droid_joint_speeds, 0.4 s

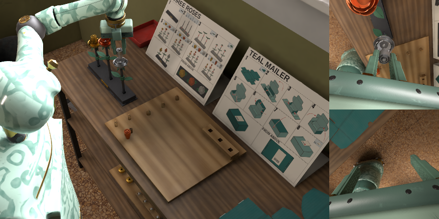R joints 95 57 -77 92 132 -124 77, 521 -355 226, 0 0 -100, 0 -100 0, 110. L joints 114 101 -91 102 137 -130 133, 332 574 244, 0 0 -100, 99 -11 0, 23. Torso joints 293. Base. Camera 312 -566 1127, 11 67 -73, 99 -17 -1

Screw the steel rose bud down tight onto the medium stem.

[0.01, 0.00, 0.00, 0.00, 0.01, 0.00, 0.00, 0.00, 0.00, 0.01, -0.01, -0.05, -0.01, 0.01, 0.04, 1.00, -0.002, 0.000, 0.000, 0.000]
